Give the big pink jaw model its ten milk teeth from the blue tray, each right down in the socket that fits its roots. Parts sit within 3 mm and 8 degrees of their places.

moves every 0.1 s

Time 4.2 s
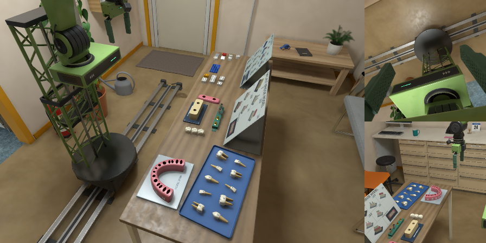C542 R430600495499600500456500410104e365448528

hold
B500498501
B500494502
B500488505
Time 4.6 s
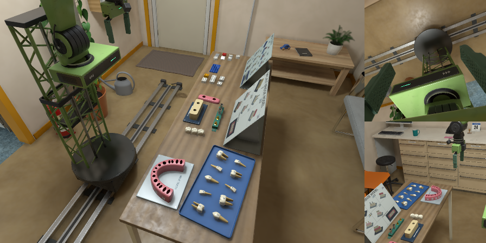C542 R430600494499600500457500410104e365448527

B500482507
B500476510
B500470512
B500465514
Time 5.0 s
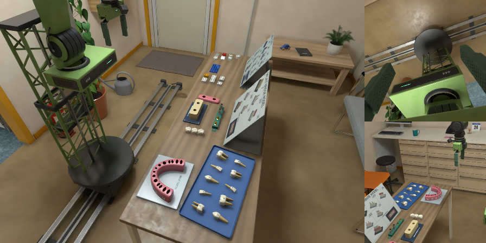C542 R428600486499600500460500409104e362448518

B499459516
B498454518
B498450520
B497446521
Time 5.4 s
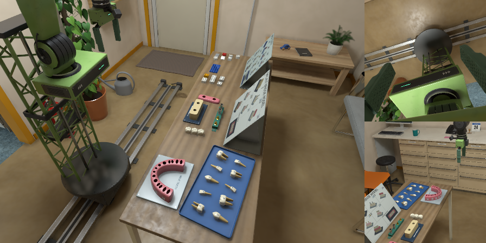C542 R424600472499600500465500406104e356448502

B495441523
B494437524
B493435526
B491433527
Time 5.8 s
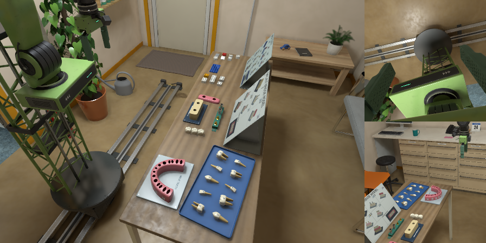C542 R417600454499600500472500404104e348448478

B490431527
B489429527
B486428528
B484428529
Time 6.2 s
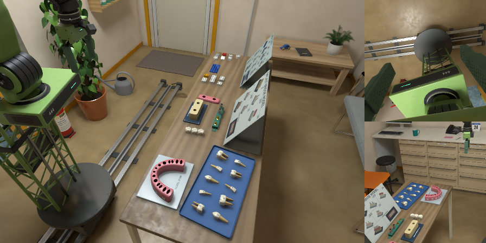C542 R409600433499600500480500402104e339448452

B484429529
B483430528
B481432527
B479434527
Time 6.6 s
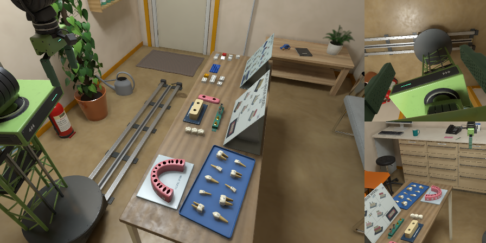C542 R402600414499600500487500401104e330448425

B479437526
B480439525
B480443524
B479447523
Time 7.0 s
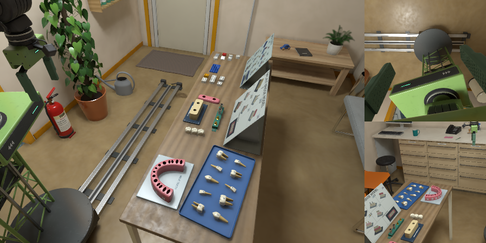C542 R393600393499600500495500400104e321448400

B480451521
B481456519
B482461517
B484465515
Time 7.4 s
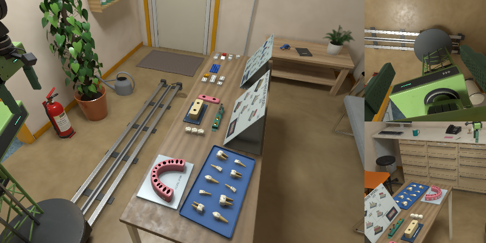C542 R386600380499600500501500400104e314448382

B486470513
B488476511
B490481508
B493487506
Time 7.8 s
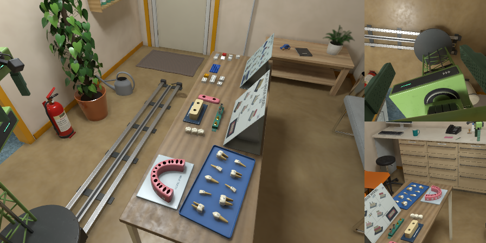C542 R383600372499600500504500400104e310448371

B496492504
hold
hold
hold
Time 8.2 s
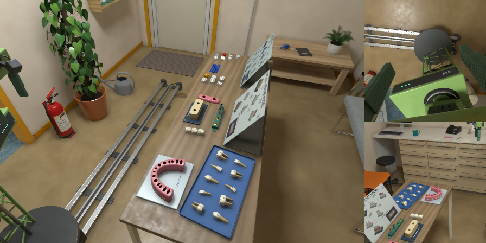C542 R383600372499600500504500400104e309448369

R500501500
R500504500e500504500
R500509500e499509500
R500513500e499514500
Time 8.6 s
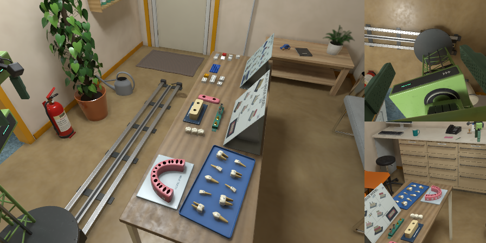C542 R383602372499600500504500400104e310449369

R500517500e499518500
R500521500e501521500
R500525500e504522500
R500527500e506522500
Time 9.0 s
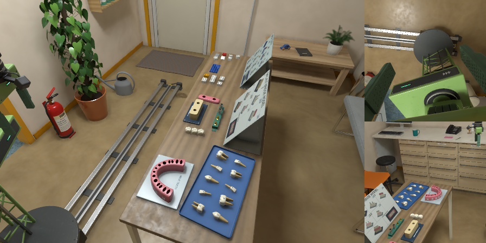C542 R382613372499600500504500400104e311458369

R500524500e502522500
R500522500e500522500
R500521500e500522500
R501522500e500521500
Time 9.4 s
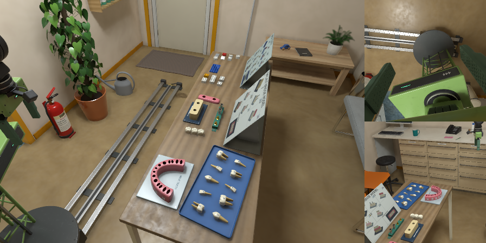C542 R383622372499600500504500400104e311467369

R500520500e498521500
R499520500e499521500
R500520500e499521500
R501522500e501521500
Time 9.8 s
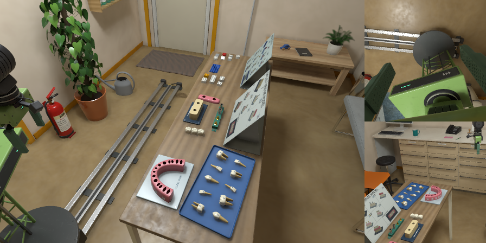C542 R383631372499600500504500400104e311476369

R500521500e500521500
R500520500e499521500
R500521500e499521500
R500522500e501522500
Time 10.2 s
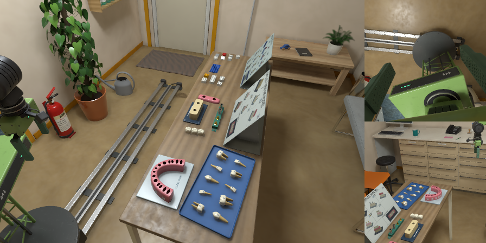C542 R383640372499600500504500400104e311485369

R500521500e500521500
R500521500e500521500
R500522500e500521500
R500522500e500521500
